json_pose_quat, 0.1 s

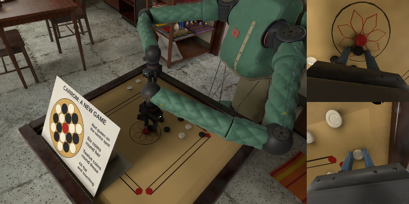R 661 -69 12, 0 0 -100, -92 -39 0, 30. L 797 238 13, 1 0 -100, 39 -92 0, 45. Base. Camera 1083 918 819, -30 -69 -66, -92 38 2
{"right": {"position": [0.661, -0.069, 0.012], "rotation": [0.000, 0.834, -0.552, -0.002], "gripper": 0.030}, "left": {"position": [0.797, 0.238, 0.013], "rotation": [0.001, 0.980, 0.199, 0.003], "gripper": 0.045}, "base": [0.000, 0.000, 0.000]}

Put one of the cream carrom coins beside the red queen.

{"right": {"position": [0.661, -0.070, 0.012], "rotation": [-0.001, 0.834, -0.552, -0.001], "gripper": 0.023}, "left": {"gripper": 0.042}}
